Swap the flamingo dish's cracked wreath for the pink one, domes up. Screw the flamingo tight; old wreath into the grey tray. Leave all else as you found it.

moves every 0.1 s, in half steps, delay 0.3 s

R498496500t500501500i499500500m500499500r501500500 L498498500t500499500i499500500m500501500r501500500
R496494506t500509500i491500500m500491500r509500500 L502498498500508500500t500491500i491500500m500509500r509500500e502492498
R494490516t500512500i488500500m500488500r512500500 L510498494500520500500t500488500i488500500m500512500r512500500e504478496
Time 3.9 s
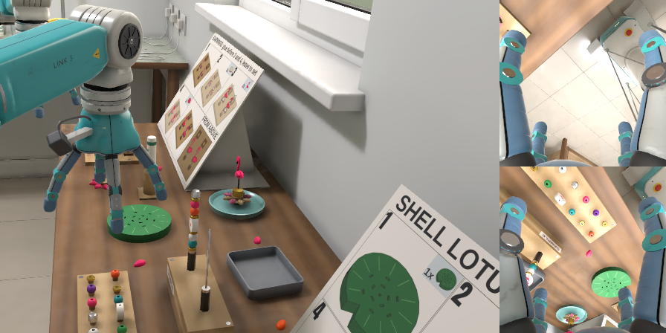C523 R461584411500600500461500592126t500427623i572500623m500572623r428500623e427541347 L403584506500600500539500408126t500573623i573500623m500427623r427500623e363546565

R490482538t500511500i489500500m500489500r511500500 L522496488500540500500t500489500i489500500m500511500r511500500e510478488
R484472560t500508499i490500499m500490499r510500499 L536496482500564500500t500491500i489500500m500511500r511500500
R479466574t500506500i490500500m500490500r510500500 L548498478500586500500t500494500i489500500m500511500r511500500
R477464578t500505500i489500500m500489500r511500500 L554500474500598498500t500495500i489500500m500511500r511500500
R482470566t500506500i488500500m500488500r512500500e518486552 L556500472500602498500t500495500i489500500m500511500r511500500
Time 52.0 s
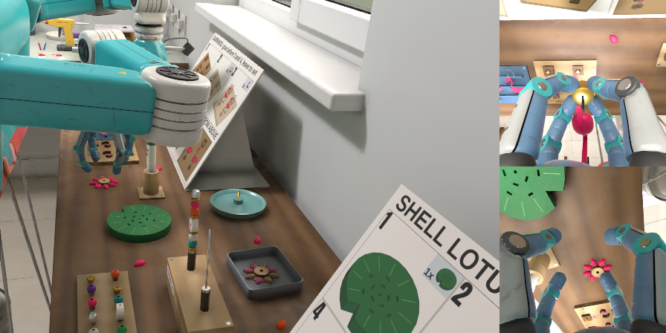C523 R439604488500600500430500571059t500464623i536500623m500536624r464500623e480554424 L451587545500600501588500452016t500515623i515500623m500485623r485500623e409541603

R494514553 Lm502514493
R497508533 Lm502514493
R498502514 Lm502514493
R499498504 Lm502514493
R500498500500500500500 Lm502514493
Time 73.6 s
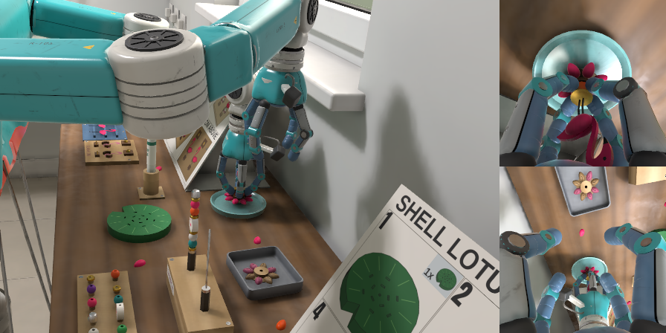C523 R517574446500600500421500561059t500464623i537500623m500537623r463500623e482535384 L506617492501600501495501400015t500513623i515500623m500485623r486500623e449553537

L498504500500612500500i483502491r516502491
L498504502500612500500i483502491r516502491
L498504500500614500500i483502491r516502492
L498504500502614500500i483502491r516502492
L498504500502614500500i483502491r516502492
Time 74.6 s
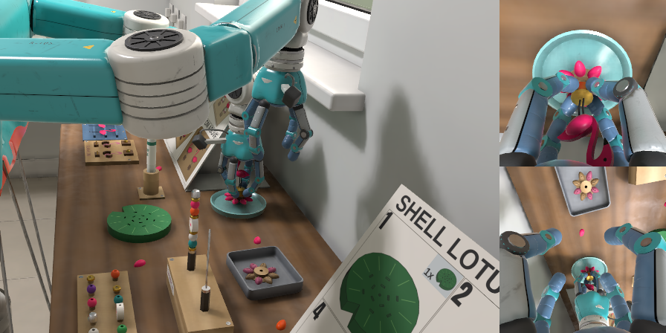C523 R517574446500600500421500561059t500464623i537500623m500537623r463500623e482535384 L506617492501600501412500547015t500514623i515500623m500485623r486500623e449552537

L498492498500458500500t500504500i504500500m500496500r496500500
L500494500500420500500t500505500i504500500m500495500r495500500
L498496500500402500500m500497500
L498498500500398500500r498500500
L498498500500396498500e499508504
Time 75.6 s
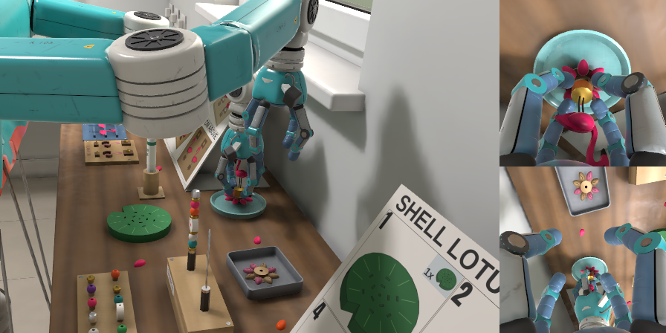C523 R517574446500600500421500561059t500464623i537500623m500537623r463500623e482535384 L506616492501600501419501441029t500521623i521500623m500479623r479500623e449552537

L498498498498396500500
L498496498500398498500
L498496500500398498500
L498496500500398500500
L500498500500398500500
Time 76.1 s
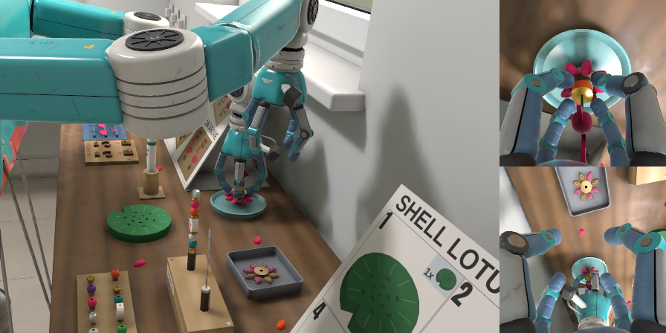C523 R517574446500600500421500561059t500464623i537500623m500537623r463500623e482535384 L506616492500600501501501400029t500521623i521500623m500479623r479500623e449553537

L500498500500396500500e498510498
L498498500500396500500
L496498501500396500500
L498498498500396500500
L498496498500396500500
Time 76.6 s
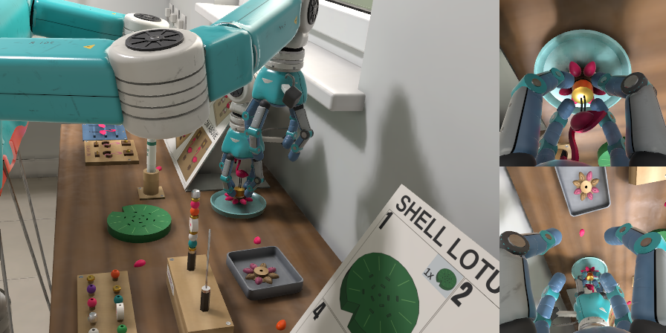C523 R517574446500600500421500561059t500464623i537500623m500537623r463500623e482535384 L506616492500600501582500443029t500521623i521500623m500479623r479500623e449553537

L498496500500398500500
L498498500500404500500t500495500i496500500m500504500r504500500
L498500500500424500500i495500500m500510500r505500500
L498500498500450500500t500495500r505500500
L500498498500474498500t500495500i495500500m500505500r506500500
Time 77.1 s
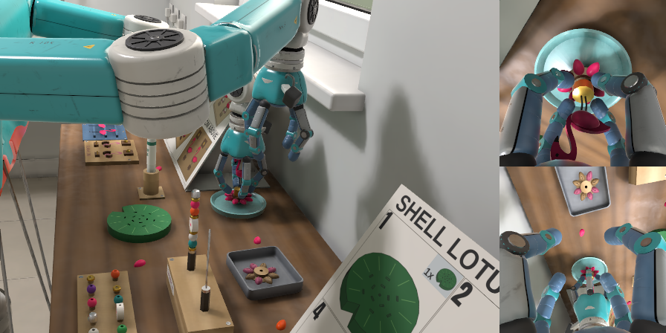C523 R517574446500600500421500561059t500464623i537500623m500537623r463500623e482535384 L506616492500600501594499533029t500521623i521500623m500479623r479500623e449554537

Lt500499500i495500500m500500499r506500500
L498498500500500500500t500498499i498500499m500503498r502500499
Lt500494497i492500496m500511495r508500496
Lt500489494i487500492m500517492r514500492
Lt500488493i484500491m500519490r517500490
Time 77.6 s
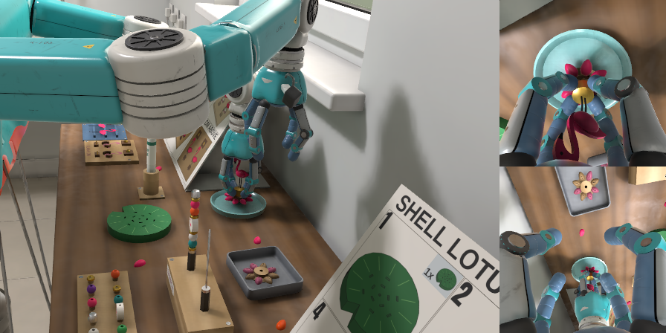C523 R517574446500600500421500561059t500464623i537500623m500537623r463500623e482535384 L506616492501600501579499562019t500516624i516500624m500484624r484500624e449555537

Lt500488494m500518491
Lr516500491
Lm500517491
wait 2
L500500500500502500500
L500504500500506500500
L498504500500522500500
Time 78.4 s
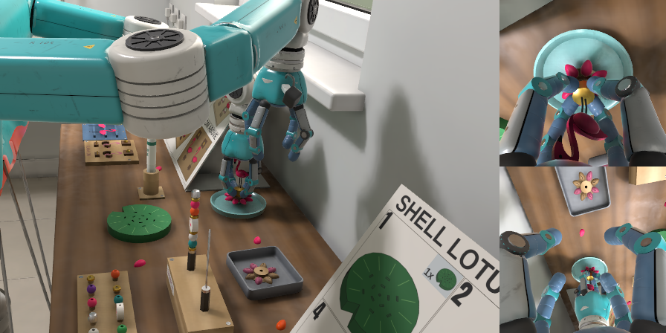C523 R517574446500600500421500561059t500464623i537500623m500537623r463500623e482535384 L506617492500600501579499561015t500515623i514500622m500486623r485500623e449555537

L498504500500544500500
L498504500500574500500
L498504500500598500500
L500504500500612500500
L500504500502612500500
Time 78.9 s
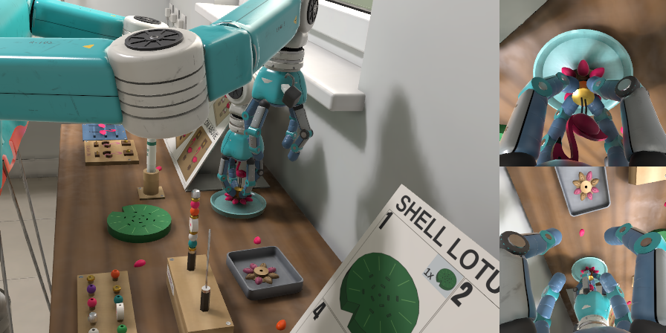C523 R517574446500600500421500561059t500464623i537500623m500537623r463500623e482535384 L506617492500600501591499541015t500515623i514500622m500486623r486500622e449555537

L498504500502612500500
L498504500500614500500
L500504500500614500500
L500504500500614500500
L498504500500614500500
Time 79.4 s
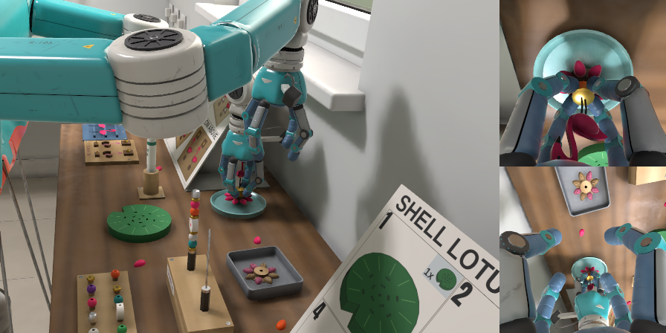C523 R517574446500600500421500561059t500464623i537500623m500537623r463500623e482535384 L506617492500600501584500445015t500515623i514500622m500486623r485500622e449554536

L498504500500612500500
L498504500500614500500
L498504498500614500500
L498504498500614500500
L498504500502614500500
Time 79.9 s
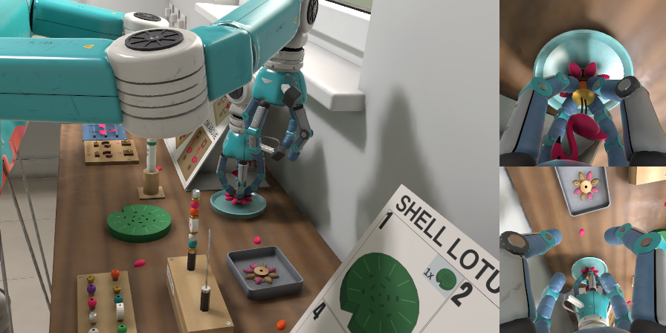C523 R517574446500600500421500561059t500464623i537500623m500537623r463500623e482535384 L506617492501600501495501400015t500515623i514500622m500486623r485500622e449553537

L498504500502614500500
L498504498500614500500
L498504500500614502500
L498504500502612500500
L498504500502614500500
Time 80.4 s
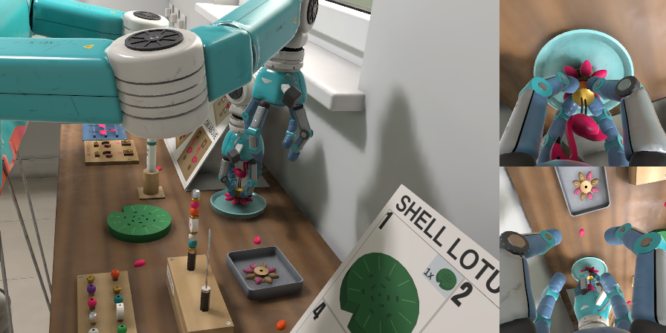C523 R517574446500600500421500561059t500464623i537500623m500537623r463500623e482535384 L506617492501600501411501454015t500515623i514500622m500486623r485500623e449552537

L498504500500606500500t500492496i489499495m500513494r512499494
L498502500500568500500t500497498i496500498m500505498r504500498
L498498500500526500500t500501500i501500500m500499500r499500500
L498496500t500502500i502500500m500498500r498500500
L498492500500494500500t500503500i503500500m500497500r497500500
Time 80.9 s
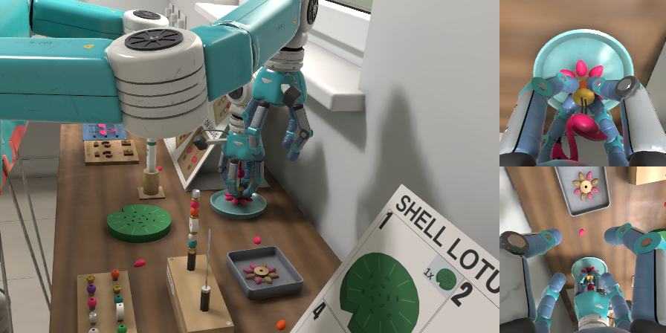C523 R517574446500600500421500561059t500464623i537500623m500537623r463500623e482535384 L506617492501600501412500547015t500515623i514500622m500486623r485500623e449552536

L498492500500458500500t500504500i504500500m500496500r496500500
L498494500500420500500
L498498500500400500500i502500500m500496500
L498498500500396500500i502500500e498510500
L498498500500396500500t500501500r499500500
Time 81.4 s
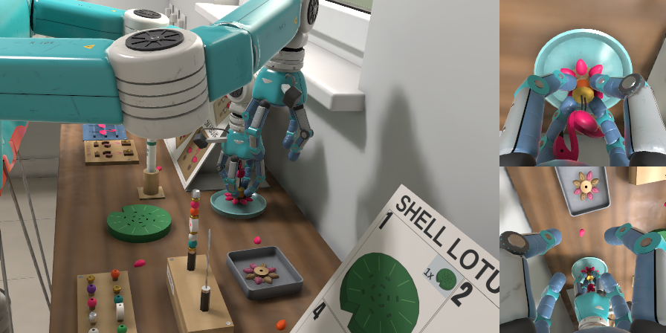C523 R517574446500600500421500561059t500464623i537500623m500537623r463500623e482535384 L506616492501600501405500532024t500519623i518500623m500482623r481500623e449551537

L498498500500398500500
L500496498498398500500r499500500
L498496498498396500500
L498496500500396500500
L498496500500396500500
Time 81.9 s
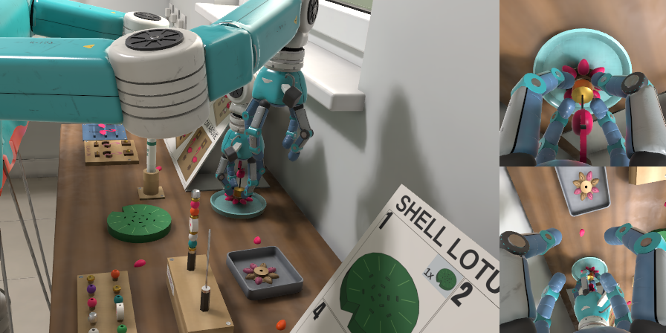C523 R517574446500600500421500561059t500464623i537500623m500537623r463500623e482535384 L506616492500600501418501442029t500521623i521500623m500479623r479500623e449553536

L498498498500398498500
L498498500500396500500
L500498500500398500500
L500496500500398500500
L498496500500398500500
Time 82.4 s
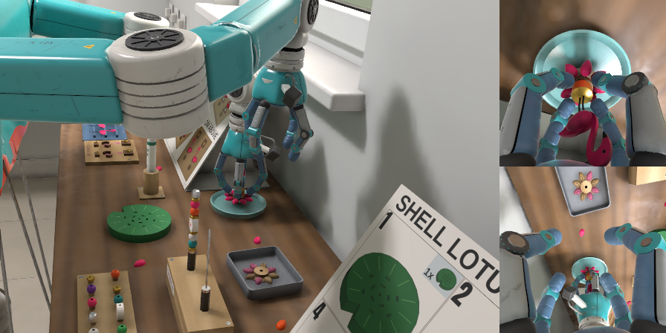C523 R517574446500600500421500561059t500464623i537500623m500537623r463500623e482535384 L506616492501600501500501400029t500521623i521500623m500479623r479500623e449553537

L498496500500396500500i501500501
L498498500500396500500
L498498498500396500500e498510500
L498498500500398500500
L498498498500398500500
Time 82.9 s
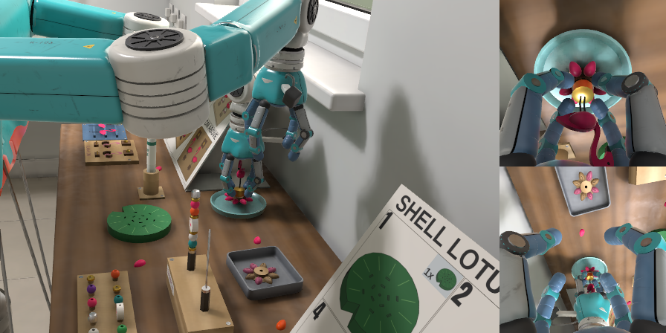C523 R517574446500600500421500561059t500464623i537500623m500537623r463500623e482535384 L506616492500600501582500443029t500521623i521500623m500479623r479500623e449553537

L498496500500396500500
L498498498500400500500t500496500i495500500m500505500r504500500
L498500500500424500500t500490500i494500500r510500500
L498500498500450500500t500495500i494500500m500506500r505500500
L498498500500476500500t500495500i494500500m500506500r505500500
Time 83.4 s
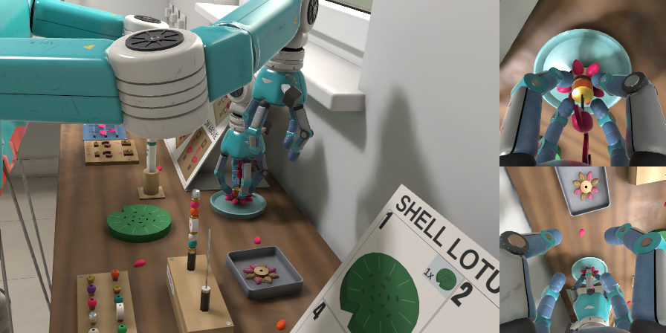C523 R517574446500600500421500561059t500464623i537500623m500537623r463500623e482535384 L506616492500600501594499533029t500521623i522500624m500479623r479500623e449554537

Lt500498499i497500499m500502499r502500499
L498498500t500493497i492500496m500507496r509500496
L498498500500500500500t500489494i487500492m500513492r515500492
Lt500487493i484500491m500517491r518500490
hold
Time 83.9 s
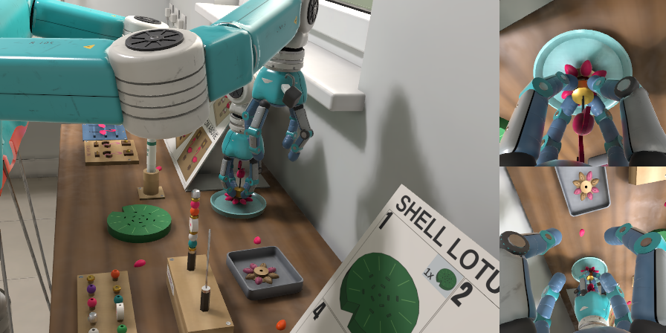C523 R517574446500600500421500561059t500464623i537500623m500537623r463500623e482535384 L506616492500600501579499561018t500516624i516500624m500484624r484500624e449555537

hold
Lm500515492
hold
L498494498
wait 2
L500498500500502500500
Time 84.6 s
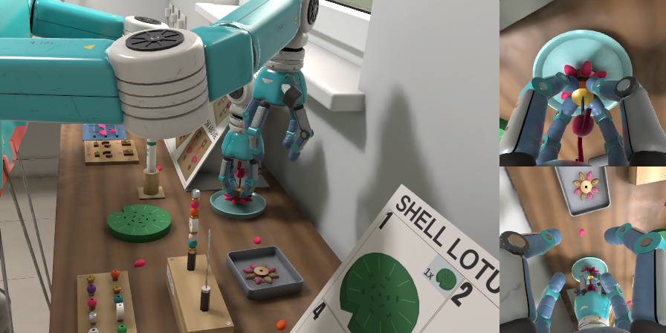C523 R517574446500600500421500561059t500464623i537500623m500537623r463500623e482535384 L506617492500600501579499561015t500514623i515500623m500485623r485500623e449555537

L500502500500508500500
L498502500500524498500
L498502500500542500500
L498502500500572500500
L498502498502598500500
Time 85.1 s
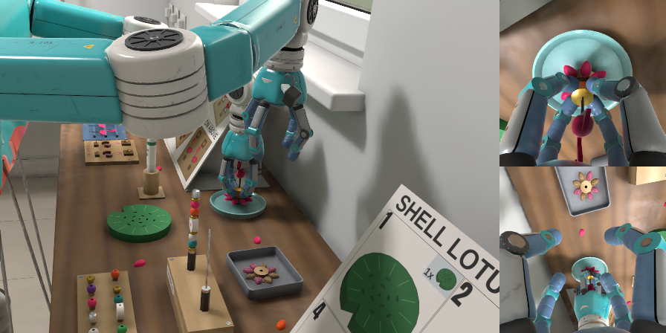C523 R517574446500600500421500561059t500464623i537500623m500537623r463500623e482535384 L506617492500600501582499557015t500514623i515500623m500485623r486500622e449555536

L498502498502612500500
L498502498500612500500
L498502498500612500500
L498502498500612500500
L498502498500614500500
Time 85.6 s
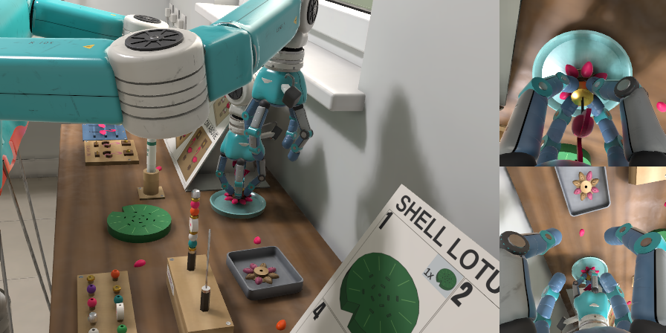C523 R517574446500600500421500561059t500464623i537500623m500537623r463500623e482535384 L506617492501600501598500483015t500514623i515500623m500485623r486500622e449554536

L498502500500614500500i485501492m499515492r516501492
L498502500500614500500
L496502501502614500500
L496502501502612500500
L498502500500612500500
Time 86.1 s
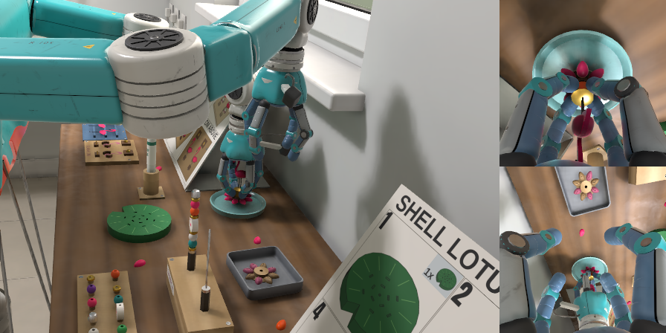C523 R517574446500600500421500561059t500464623i537500623m500537623r463500623e482535384 L506617492501600501535500406015t500514623i515500623m500485623r486500623e449553537

L498502500500614502500
L496502501502614500500
L496502501502612500500
L498502500500612500500
L498502500500612502500
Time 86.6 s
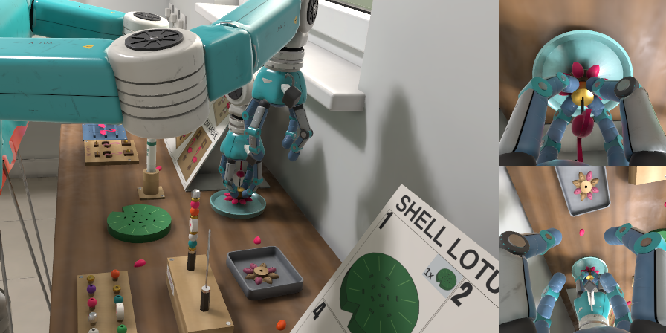C523 R517574446500600500421500561059t500464623i537500623m500537623r463500623e482535384 L506617492501600501438501422015t500514623i515500623m500485623r486500623e449553537

L498502502500614500500
L498502500500614500500
L498502500502606500500t500492496i489501495m499512494r512501494
L498500500502568500500t500497498i496500498m500504498r504500498
L498496500t500501500i501500500m500499500r499500500
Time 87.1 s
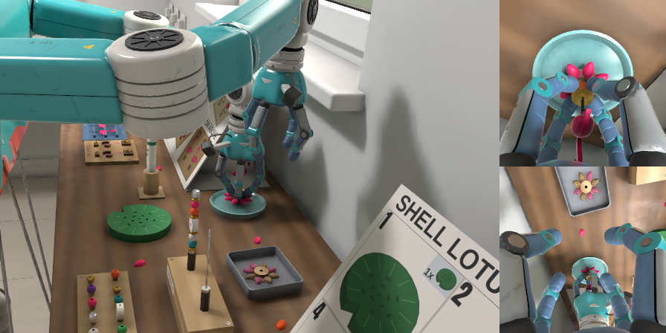C523 R517574446500600500421500561059t500464623i537500623m500537623r463500623e482535384 L506617492501600500401501513015t500514623i515500623m500485623r486500623e449552537

L498494500t500502500i502500500m500498500r498500500
L498490500500494500500t500503500i503500500m500497500r497500500
L498490500500454500500t500504500i504500500m500496500r496500500
L498494500500412500500
L500498500500392500500
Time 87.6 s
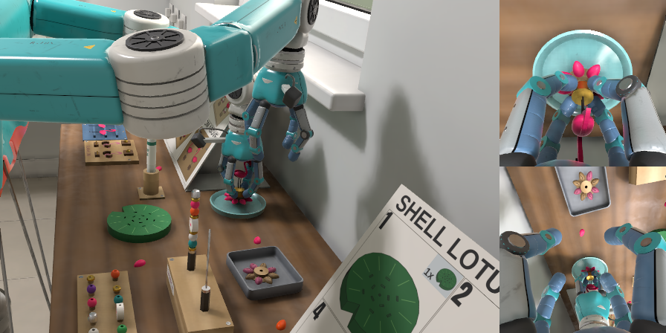C523 R517574446500600500421500561059t500464623i537500623m500537623r463500623e482535384 L506617492501600501414500551020t500516623i517500623m500483623r483500623e449552537

L500498500500388500500t500502500i502500500r498500500
L498496500500388500500m500499500e496508503
L498496498500388500500
L498498498498388500500
L498498498500386498500
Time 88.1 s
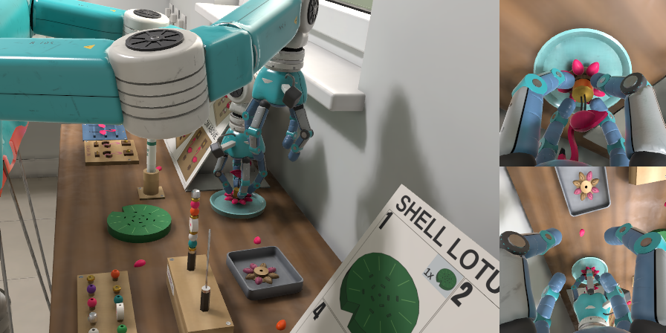C523 R517574446500600500421500561059t500464623i537500623m500537623r463500623e482535384 L506616492500600501405501470027t500520623i520500623m500479623r480500623e449551536

L498498500500388498500
L498496500500388500500
L498496500500388500500
L500496500500388500500
L500498500500388500500
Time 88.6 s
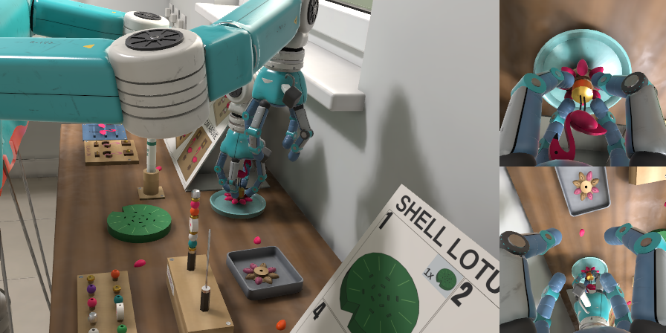C523 R517574446500600500421500561059t500464623i537500623m500537623r463500623e482535384 L506616492501600501478501402029t500521623i521500623m500479623r479500623e449552537

L498498498500388500500
L498498498500388498500
L498496500500388498500
L498496500500388500500e496512503
L498496500500388500500
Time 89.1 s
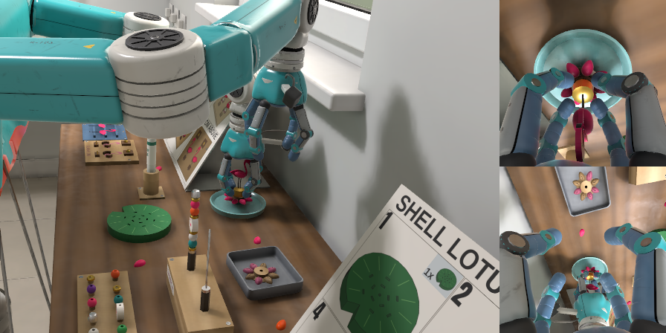C523 R517574446500600500421500561059t500464623i537500623m500537623r463500623e482535384 L506616492500600501573501431029t500521623i521500623m500479623r479500623e449553536

L498498500500388500500
L498498500500392500500t500496500i496500500m500504500r504500500
L498500498498418500500t500490500i490500500m500510500r505500500
L498500498500448500500t500495500i495500500m500505500r505500500
L500500500500476500500t500495500i495500500m500505500r505500500
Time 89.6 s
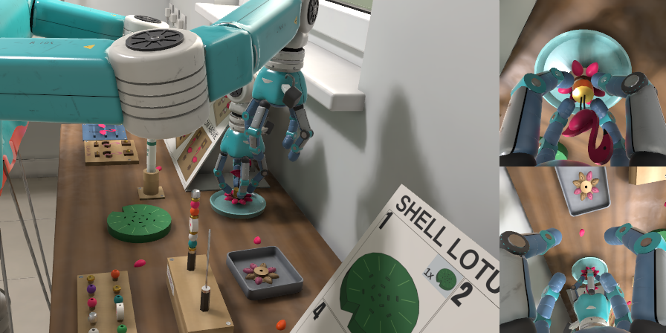C523 R517574446500600500421500561059t500464623i537500623m500537623r463500623e482535384 L506616492501600501596499527029t500521623i521500623m500479623r479500623e449554537

Lt500501500i499500500m500501500r505500500
Lt500497498i496500498m500505498r503500498
L498498498500500500500t500493496i489500494m500511494r509500495
Lt500488494i484500491m500516491r513500492
Lt500489495i485500492r513500493
hold
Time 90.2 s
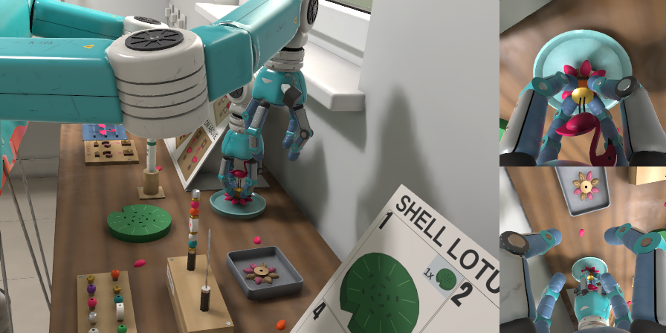C523 R517574446500600500421500561059t500464623i537500623m500537623r463500623e482535384 L506616492500600501582499558019t500516624i516500624m500484624r484500624e449555537

L498494500
Li485500492m500515492r513500493
Lm500516492r514500493
L498496500t500487493i481500490m500519490r517500491
L498504500500502500500t500482489i474500483m500526483r524500484
L498514500500508500500t500481488i473500482m500527482r526500483
L498518500500524500500
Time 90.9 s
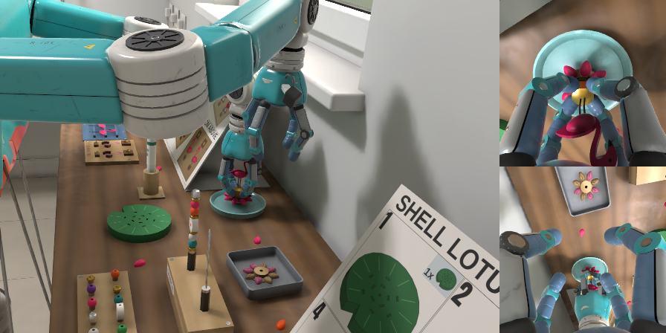C523 R517574446500600500421500561059t500464623i537500623m500537623r463500623e482535384 L506617492500600501582499558015t500514623i514500623m500485623r485500622e449555537

L498514500500542500500r525500484
L498512500502564500500
L498512500502584500500
L498510500500592502500
L498510500500594502500
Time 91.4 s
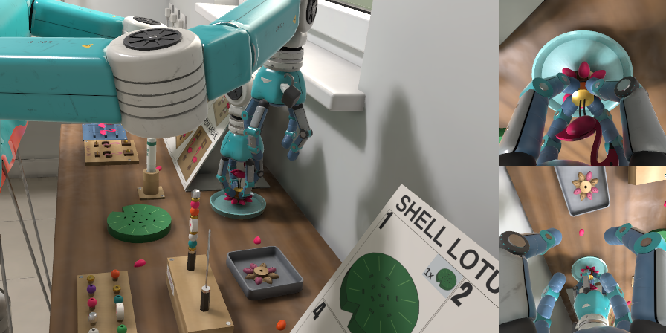C523 R517574446500600500421500561059t500464623i537500623m500537623r463500623e482535384 L506617492501600501593499538014t500513622i513500622m500486622r486500622e449555537

L498510500502594500500
L498510500500594500500
L498510500500594500500
L498510500500594500500
L496510501502594500500
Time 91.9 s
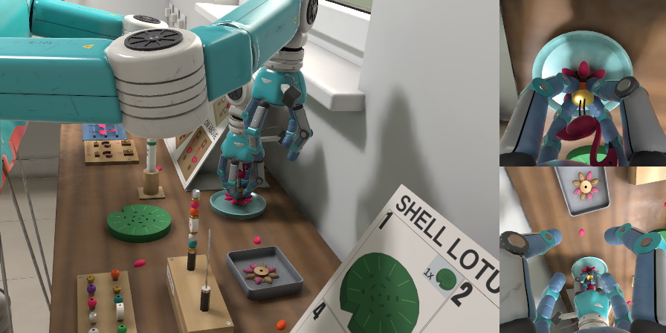C523 R517574446500600500421500561059t500464623i537500623m500537623r463500623e482535384 L506617492501600501590500456014t500513622i513500622m500486622r486500622e449554536

L496510501502592502500
L496510501500594502500
L496510501500594502500
L496510501500584500500
L496510501500562500500
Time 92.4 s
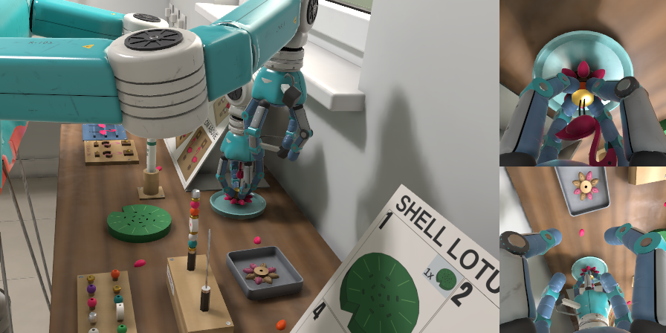C523 R517574446500600500421500561059t500464623i537500623m500537623r463500623e482535384 L506617492501600501526501403014t500513622i513500622m500486622r486500622e449553536

L496510501500546502500
L496510501502538502500
L496510501502536500500
L496510501500538500500
L496510501500538502500
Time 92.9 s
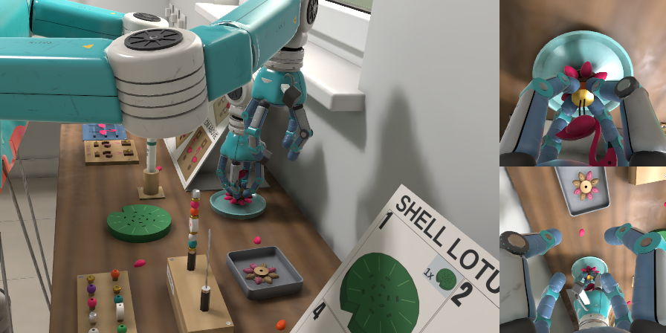C523 R517574446500600500421500561059t500464623i537500623m500537623r463500623e482535384 L506617492501600501466501406014t500513622i513500622m500486622r486500622e449553536

L496510501500538502500t500482489m501527482
L496510501500538502500
L496510501500538502500
L496512501502538500500
L496510501502538500500
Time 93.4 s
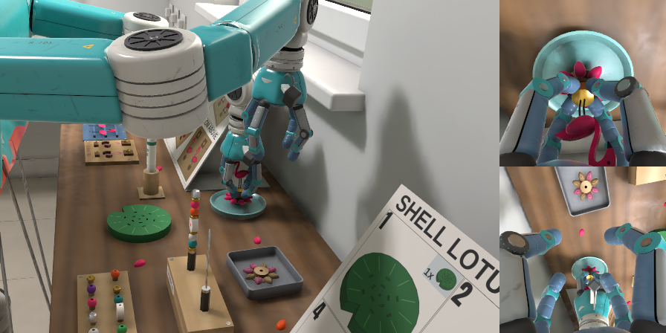C523 R517574446500600500421500561059t500464623i537500623m500537623r463500623e482535384 L506617492501600501437501422014t500513622i513500622m500486622r486500622e449553537

L496510501500538502500
L496512501500538502500
L496510501500534500500
L496510501500524500500
L496512501502518502500
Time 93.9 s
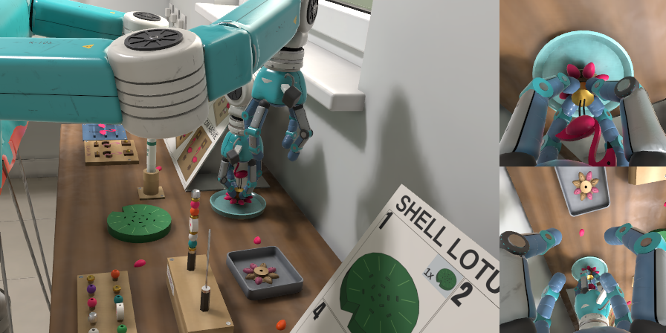C523 R517574446500600500421500561059t500464623i537500623m500537623r463500623e482535384 L506617492501600501415501448014t500513622i513500622m500486622r486500622e449553536

L500498500500496500500m501527482
Lm501527482
Li474499482m501527481r525499484
Lm501527481r525499484
Li474499482m501527481r525499484
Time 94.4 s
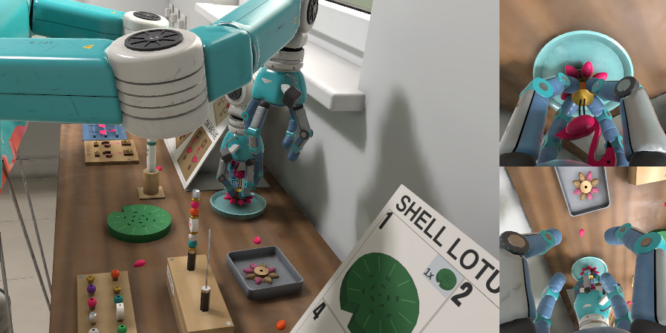C523 R517574446500600500421500561059t500464623i537500623m500537623r463500623e482535384 L506617492501600500410501456014t500513622i513500622m500486622r486500622e449552537

L498498500t500489494i483500490m501518490r516500491
L498498500500500502500t500498499i497500499m500503499r503500499
L498496500t500501500i501500500m500499500r499500500
Lt500502500i502500500m500498500r498500500
L498496500t500503500i503500500m500497500r497500500
Lt500506500i506500500m500494500r494500500
L498492500t500506500i507500500m500493500r493500500
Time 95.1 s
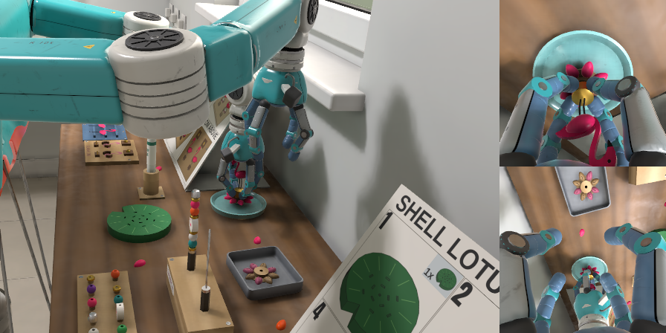C523 R517574446500600500421500561059t500464623i537500623m500537623r463500623e482535384 L506617492500600500410501457017t500515623i515500623m500484623r484500622e449552536

L498482498t500514500i514500500m500486500r486500500
L498466498t500520500i520500500m500480500r479500500
L498444500t500520500i520500500m500480500r480500501
L498422500t500513500
L498408498i508500500
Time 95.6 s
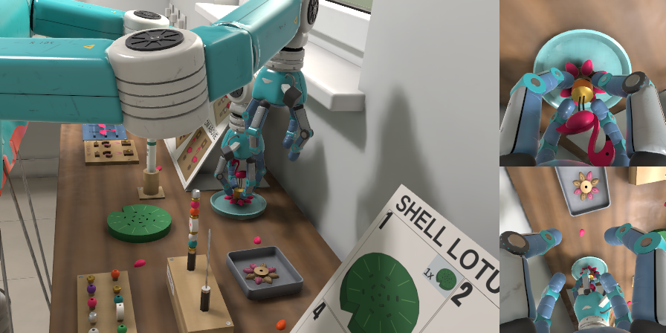C523 R517574446500600500421500561059t500464623i537500623m500537623r463500623e482535384 L506615492500600500410501457033t500523623i523500623m500477623r477500622e449552537

L492402497
L479402497
L465412493
L450430491500500502500
L446450490
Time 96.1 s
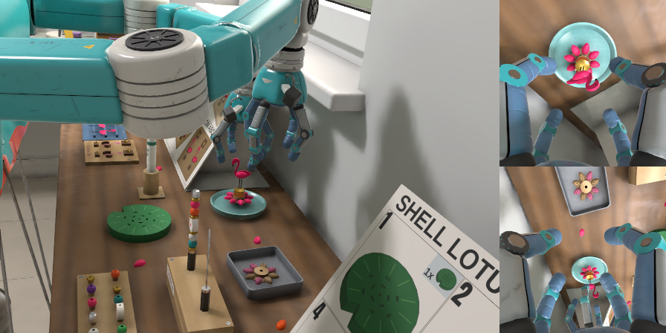C523 R517574446500600500421500561059t500464623i537500623m500537623r463500623e482535384 L505596491501600500410501456071t500543623i542500623m500458623r457500623e450541539

L458470492
L473486494
L488494498
hold
hold
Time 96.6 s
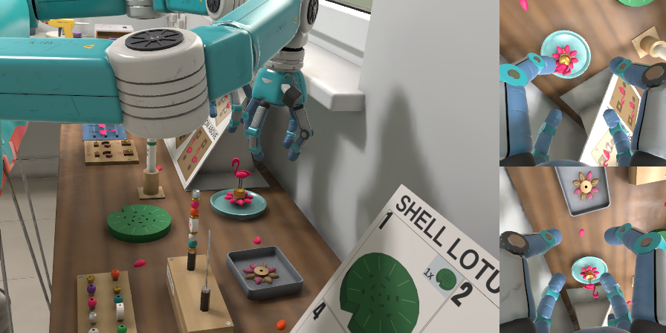C523 R517574446500600500421500561059t500464623i537500623m500537623r463500623e482535384 L495579489500600500410500456072t500543623i543500623m500457623r457500623e448531545

hold
hold
hold
L498500498
hold
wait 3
